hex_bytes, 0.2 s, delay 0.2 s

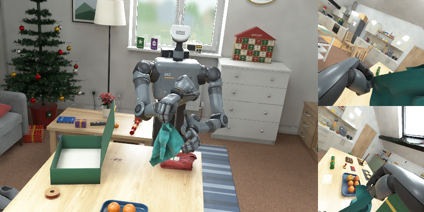R 79 561 1383, -14 92 -36, -60 -36 -71, 0, tips 18 45 122, 24 57 124, 6 56 124, -13 52 121. L 162 686 1377, -68 34 -65, -67 8 74, 0, tips 15 -45 121, 24 -54 124, 6 -55 124, -13 -50 121. Base. Camera 917, 2 34 94, 100 -7 0

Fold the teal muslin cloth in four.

7BD80A8218258FE881FFF8008008008008008008008008008008008008347C67BE7A877B8C1FFF800800800800800800800800800800800800800800800
